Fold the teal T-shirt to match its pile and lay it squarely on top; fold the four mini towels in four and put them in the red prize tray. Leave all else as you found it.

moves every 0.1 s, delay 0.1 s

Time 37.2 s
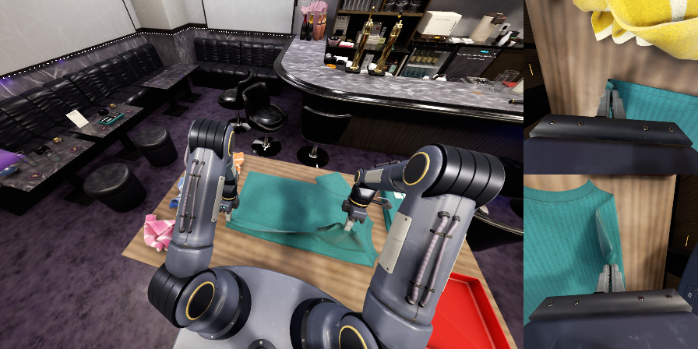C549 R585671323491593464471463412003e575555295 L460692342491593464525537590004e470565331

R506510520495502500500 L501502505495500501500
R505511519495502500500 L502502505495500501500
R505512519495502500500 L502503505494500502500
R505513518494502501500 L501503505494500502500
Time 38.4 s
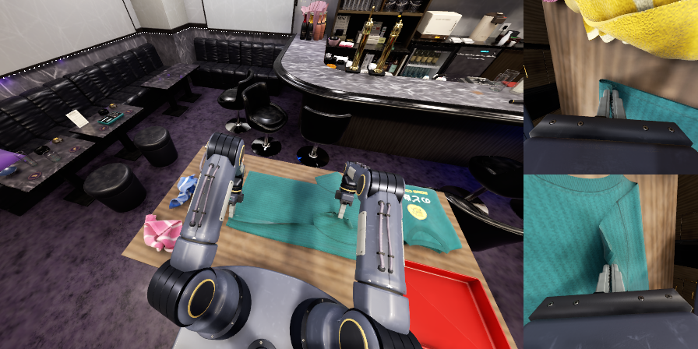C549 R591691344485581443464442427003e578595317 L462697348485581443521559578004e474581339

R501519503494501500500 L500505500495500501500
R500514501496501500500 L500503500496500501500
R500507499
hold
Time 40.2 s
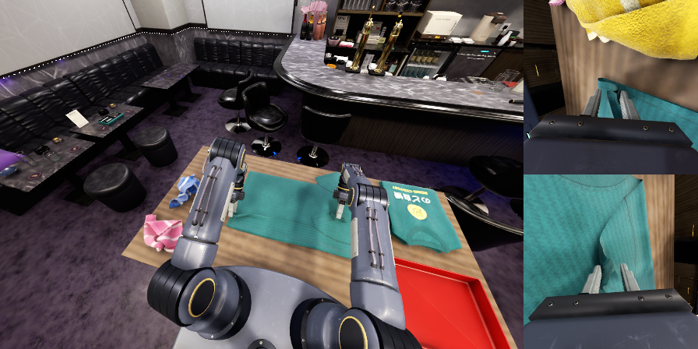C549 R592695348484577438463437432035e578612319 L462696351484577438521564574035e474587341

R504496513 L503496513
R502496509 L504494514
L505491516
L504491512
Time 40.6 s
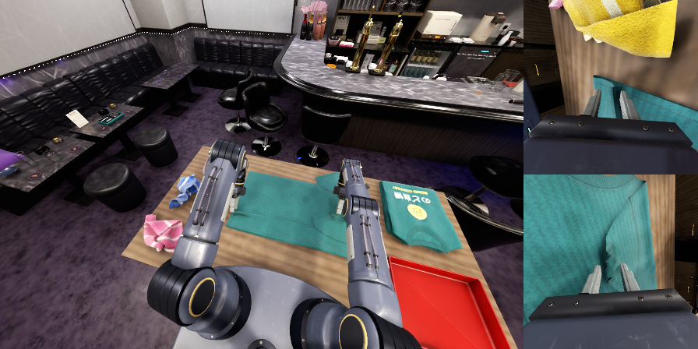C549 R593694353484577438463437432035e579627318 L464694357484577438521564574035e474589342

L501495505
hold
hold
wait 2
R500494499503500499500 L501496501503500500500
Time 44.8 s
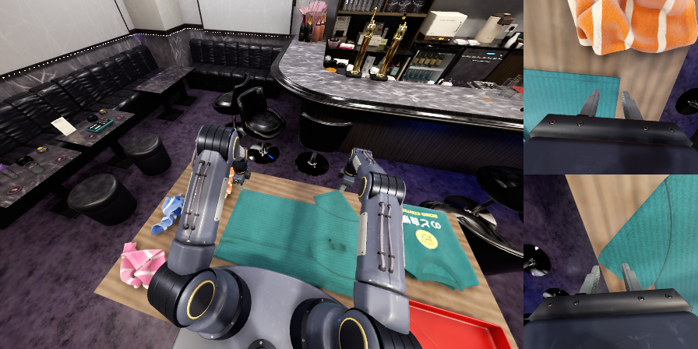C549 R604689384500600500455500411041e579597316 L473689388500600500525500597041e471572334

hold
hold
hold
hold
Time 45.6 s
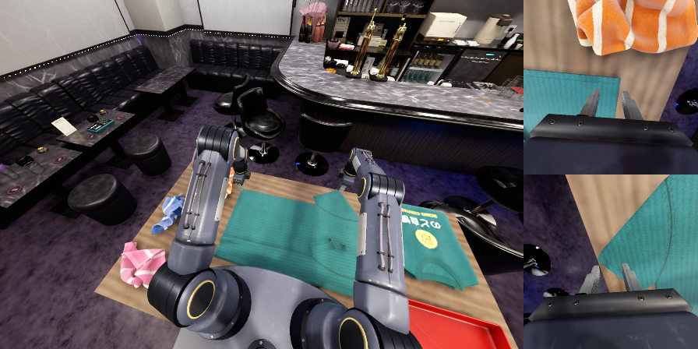C549 R604689385500600500455500411041e579598317 L473689389500600500525500597041e471572335

R500517500 L499517498
R500520500 L498519498
R500518501 L497519498
R499516500 L498516498
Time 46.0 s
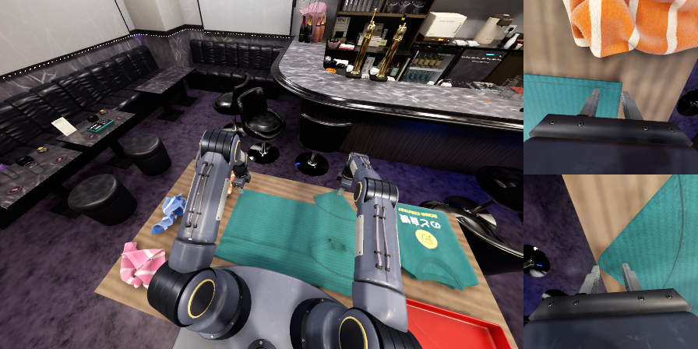C549 R605697386500600500455500411041e580604318 L473697388500600500525500597041e471577338

R499511500 L499511498
R500505499
L499501499
hold
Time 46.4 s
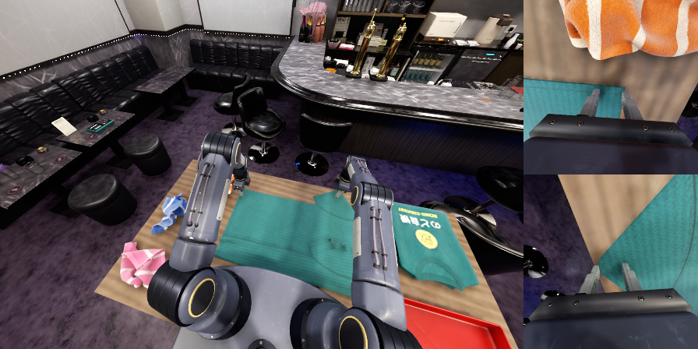C549 R604701386500600500455500411041e580610318 L472701388500600500525500597041e471580339

hold
hold
R500501499 L500501499
R500502499 L500502499
R500503498 L500503499
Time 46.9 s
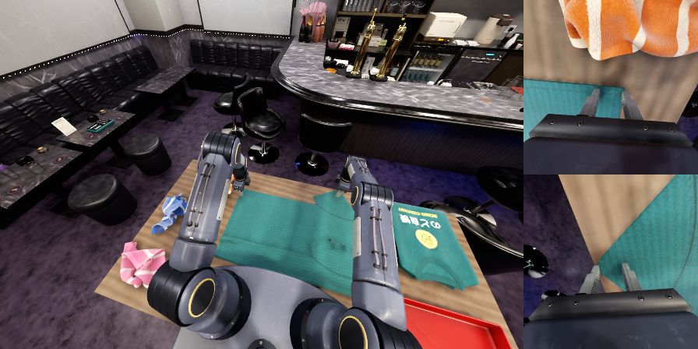C549 R605701386500600500455500411041e580610318 L472701388500600500525500597041e471580339

R499502498 L500502499
R499503498 L500502499
R499503499 L500502499
R500503498 L500503499
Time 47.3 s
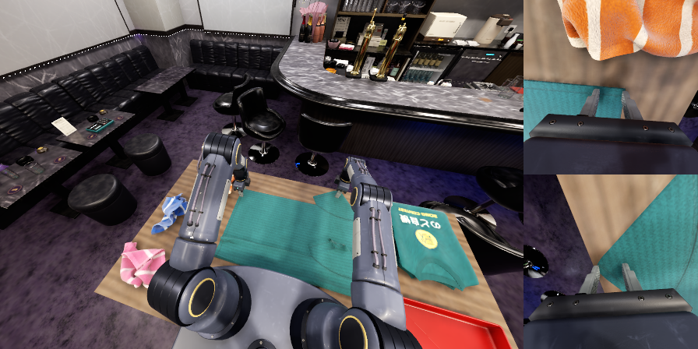C549 R605703386500600500455500411041e580612318 L472703388500600500525500597041e471582340

R499503498500500501490 L500503499500500500492
R499504498500500501490
R499503498500500500490 L500503499500500500492
hold
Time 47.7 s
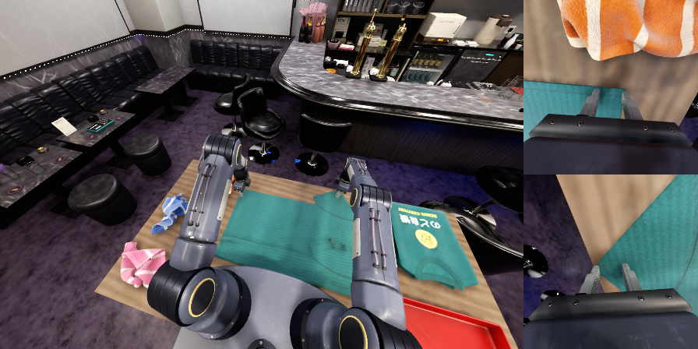C549 R605703387500600500455500411034e580613319 L473703389500600500525500597041e471582340

R500503498500500500504 L500502499
hold
R500503498500500500497 L500502499500500499495
R499503497 L499502498
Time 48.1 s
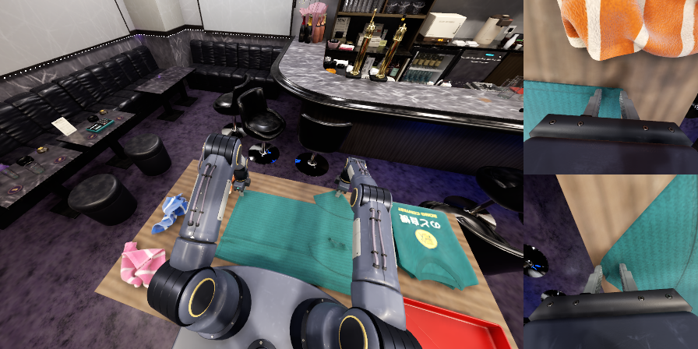C549 R605703387500600501455500411033e580613319 L473703389500600500525500597028e472582340

R498502496499500500490 L499501497501500500493
R498502495499500500490 L499502496
R498503495500500500490 L499502496500500500494
R498503494500500500490 L499501495
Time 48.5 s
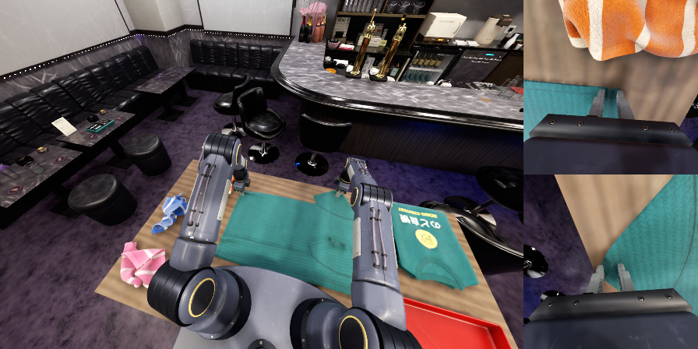C549 R604703386500600500455500411025e580612319 L472703388500600500525500597016e471582340

R497502494500499500490 L499502495500500500494
R498502494 L499502495
R498503494499500500500 L499502495500500500497
R498503494 L498502495
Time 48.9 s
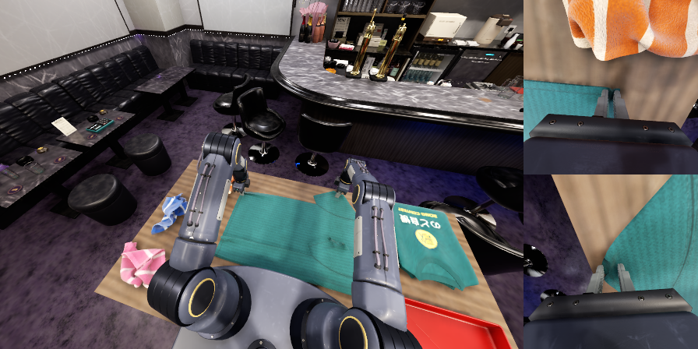C549 R604703385500600501456501410025e580608318 L472703386500600500525500597006e471581340

R497503494 L498502495
R498503494500500500492 L498502494
R498503494500500500492 L499502494
R498502495 L499502494500500500500
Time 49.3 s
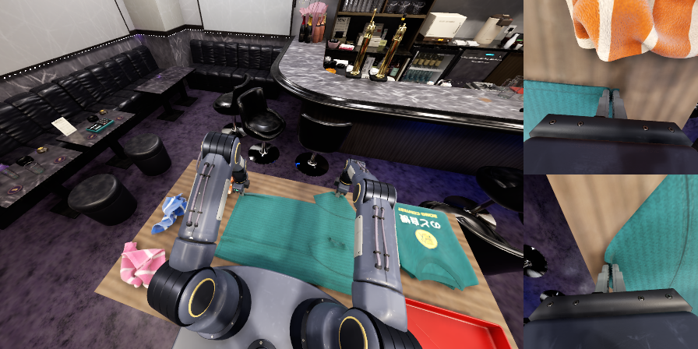C549 R603703384500600501455501410005e580606318 L472703385500600500525500597005e471580340

R498502495499500500495 L499502495
R498503495
hold
R499503497 L499503497
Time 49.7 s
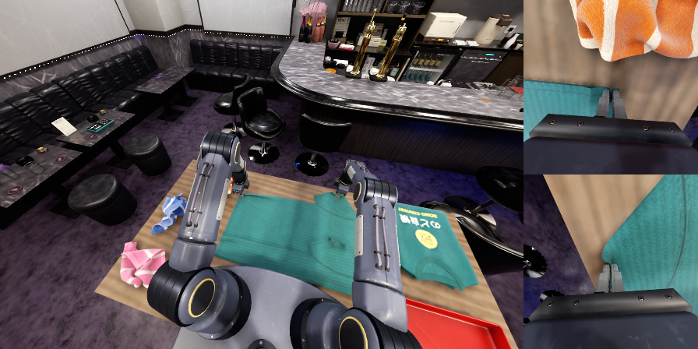C549 R603703383500600501455500411002e580605318 L472703385500600501525499597005e471580339

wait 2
R499498497500499500500 L499501497
R498492496 L499499496
R498483495500498500500 L499497496
R498476493499497500500 L498494496
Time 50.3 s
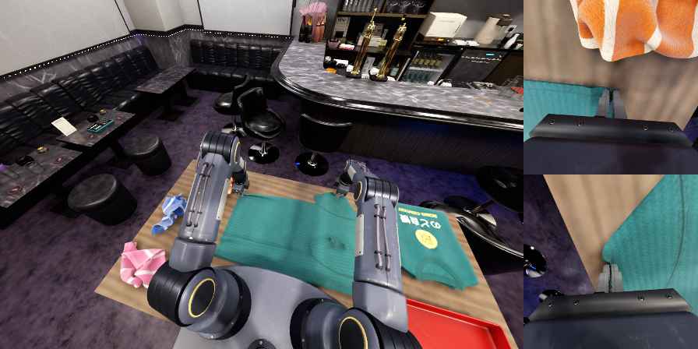C549 R602702382500600500456500410002e579603318 L471703384500600500525500597005e471579339

R498473492499497500500 L499492496
R497474491500497500500 L499491496499500500500
R497475489500497500500 L499492495
R497477487500497500500 L498492495
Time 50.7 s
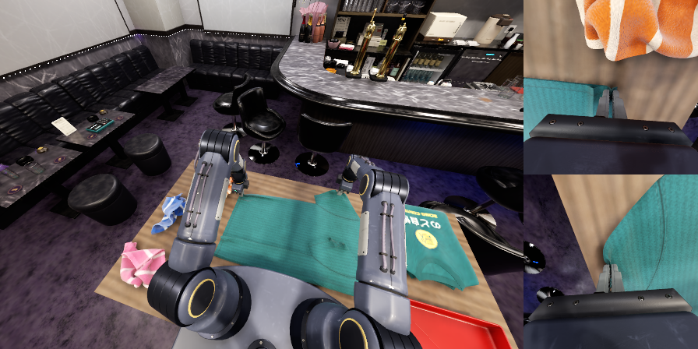C549 R602692379500600500460500408002e579592316 L471700383500600499525501597005e470577338

R496478485500497500500 L499492495
R495479483 L499493495
R495480481500498500500 L498493493
R495482481500497499500 L497494493501500500500
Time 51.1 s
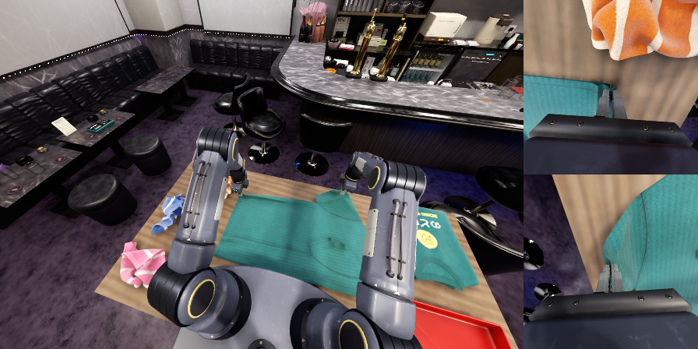C549 R600683374500600500463500407002e578580312 L471697381500600499525501597005e470574336

R495483480502497499500 L498494493503500499500
R494484480504497499500 L498494493504500499500
R495485479505498499500 L498494492505500499500
R494486478505498499500 L498495492505500499500
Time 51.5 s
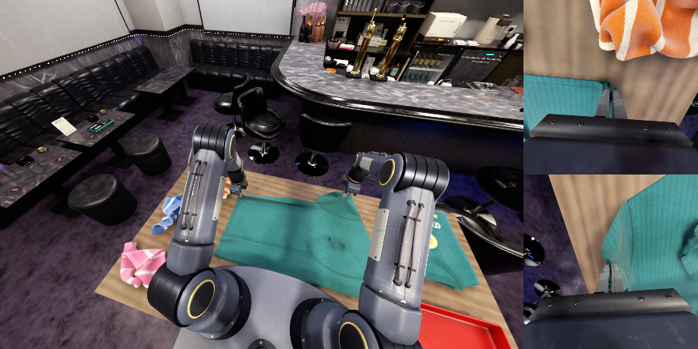C549 R598677366501600503467503406002e577569306 L470695378501600502525498597005e469570334

R494488478504498499500 L498495492505500498500
R494489478504498498500 L498496492505500498500
R494490477504498498500 L498496492505500499500
R494492476505497499500 L498496491505500499500
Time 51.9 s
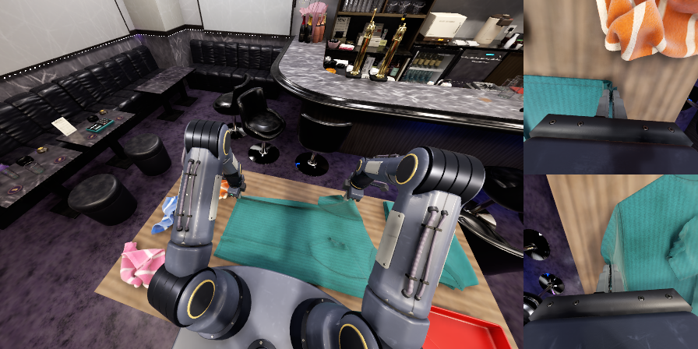C549 R596672358503599510470510405002e576558298 L469693376503600509525490596005e466566332

R494493476505497499500 L498496491505500499500
R494493476504498498500 L498497491505500499500
R493493476504498498500 L498497492505500499500
R493495476504498499500 L497498492504500499500
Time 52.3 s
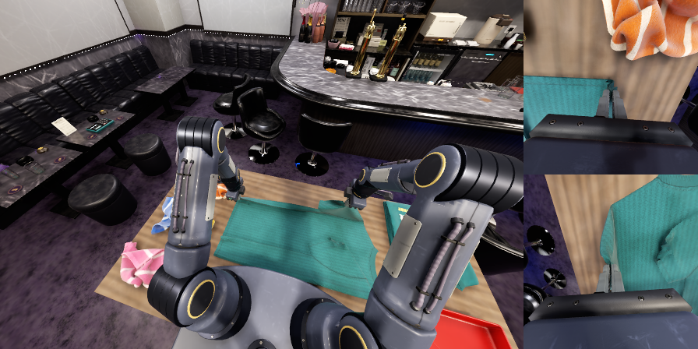C549 R593669348504599516473517405002e576551290 L468692372504599516525483595005e464563330

R494496480504498499500 L498498493503500499500
R496497485503499499500 L498498495503500499500
R498499492 L499499497
hold
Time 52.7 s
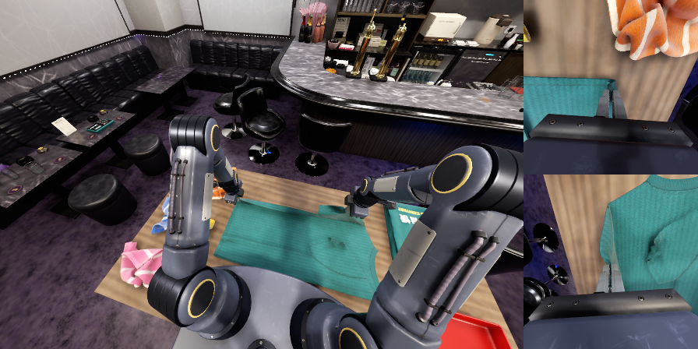C549 R591667341506597522476522406002e575546284 L468691370506598521524478594005e461561329

hold
R500499499
hold
R500499499
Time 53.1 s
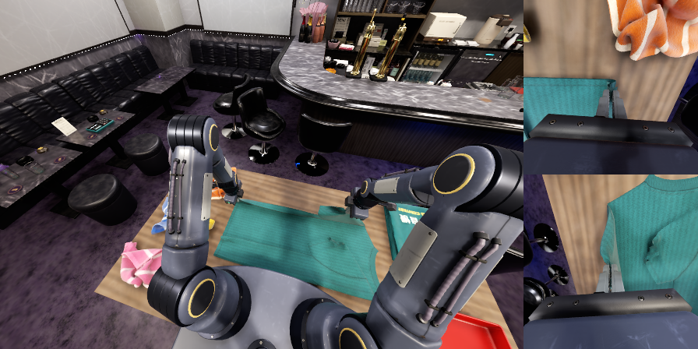C549 R591667340506597522476522406002e575546284 L468692370506597522524478594005e461561329

R500499501 L500499500 B499500500
R501499502 L500499502 B497500500
R501499503 L501499503 B496500500
R501499504 L501499504 B495500500
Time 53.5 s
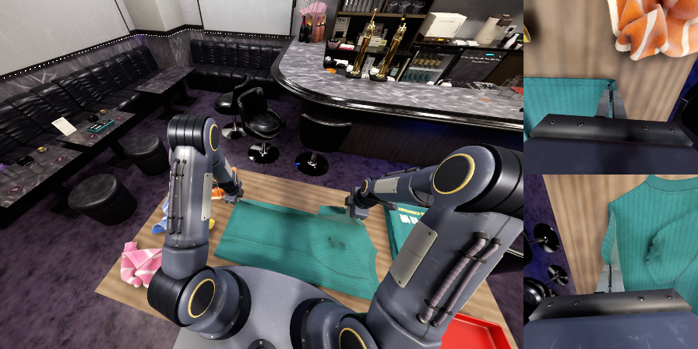C549 R591667340506597522476522406002e575546284 L468691370506597522524478594005e461561329

R501500506 L502500506 B493500500
R502500507 L502500508 B491500500
R502499508 L502499508 B490500500
R503499509 L502499510 B490500500
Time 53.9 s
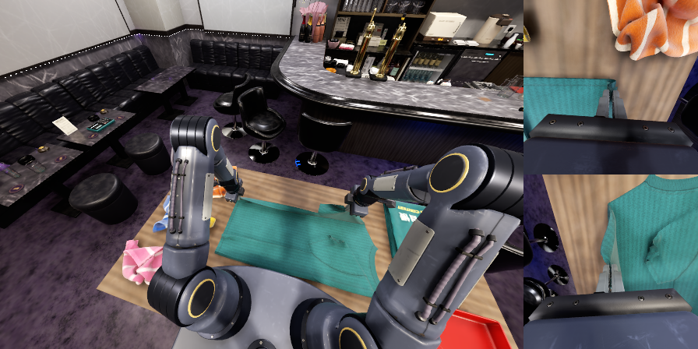C549 R592667343506597522476522406002e575547285 L468692373506597522524478594005e462562330

R503499512 L503500511 B488500500
R503500512 L503500512 B487500500
R503499512 L503499512 B486500500
R503499513 L503499513 B485500500
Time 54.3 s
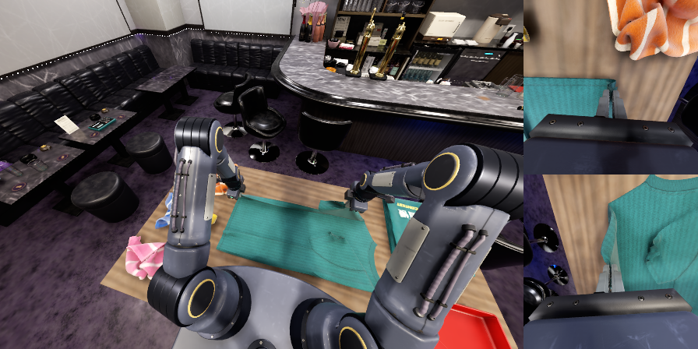C549 R593667347506598521476522406002e575549287 L470692377506597522524478594005e463563331

R503499515 L504499515 B484500500
R504499515 L504499515 B484500500
R505499516 L504499516 B483500500
R504499516 L504499516 B483500500
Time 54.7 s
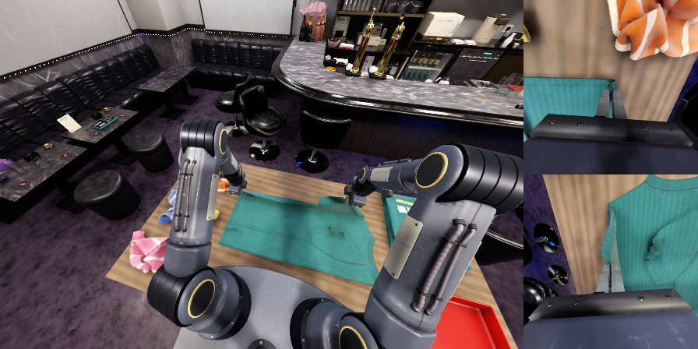C549 R595667354506597522476522406002e576551291 L471692384506597522524478594005e465566332

R504499516 L504499517 B482500500
R504499516 L504499516 B482500500
R504499517 L504499516 B482500500
R504499516 L504499516 B483500500
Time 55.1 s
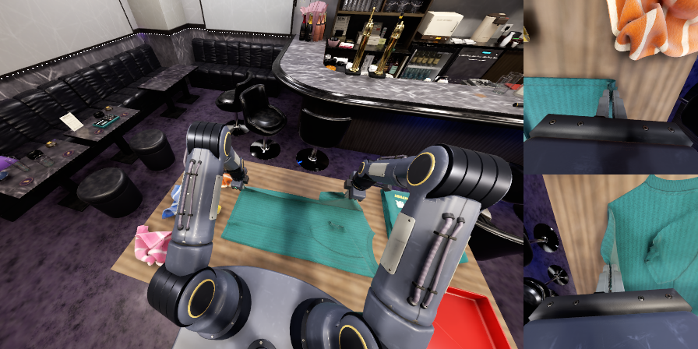C549 R597667361506597522476522406002e576555294 L473692391506597521524478594005e467569334

R504500517 L504500517 B483500500
R504500516 L504499517 B482500500
R504498516 L504499516 B482500500
R504498515 L503499514 B483500500
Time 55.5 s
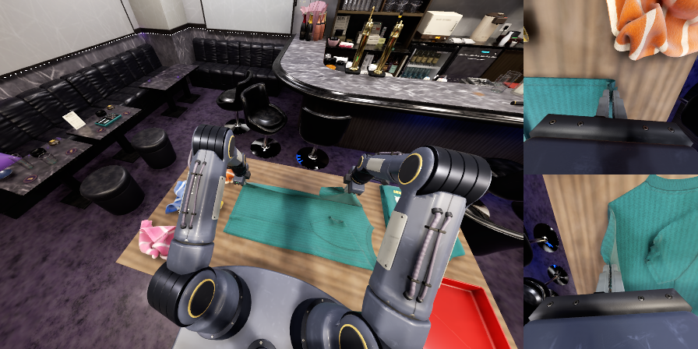C549 R598667368506598521476522406002e576559298 L475692398506597522524478594005e468573336

R504499515 L503499514 B484500500
R504500514 L504500515 B485500500
R504499512 L504499513 B486500500
R503499512 L503499512 B486500500
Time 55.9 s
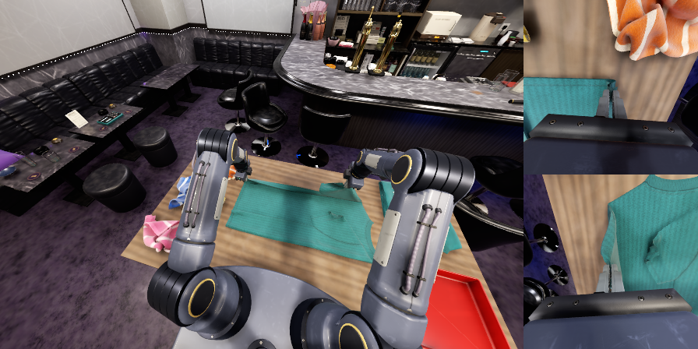C549 R600667374506598521476522406002e577563302 L476692404506597522524478594005e470576338

R502499511 L502499511 B487500500
R502499510 L502499510 B489500500
R502499509 L502499509 B490500500
R502500509 L502499509 B491500500
